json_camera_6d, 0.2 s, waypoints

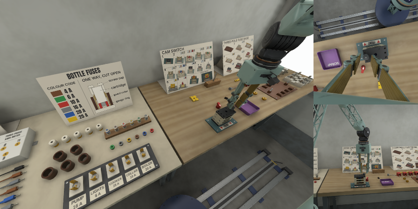R 444 -5 644, 0 69 73, -99 9 -8, 41. Base. Camera 602, 0 -69 -72
{"arm": {"position": [0.444, -0.005, 0.644], "rotation": [0.116, 0.720, -0.684, -0.993, 0.085, -0.078], "gripper": 0.041}, "base": [0.000, 0.000, 0.000]}

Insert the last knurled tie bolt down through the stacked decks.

{"arm": {"position": [0.455, -0.025, 0.653], "rotation": [0.236, 0.681, -0.694, -0.972, 0.168, -0.166], "gripper": 0.041}, "base": [0.000, 0.000, 0.000]}
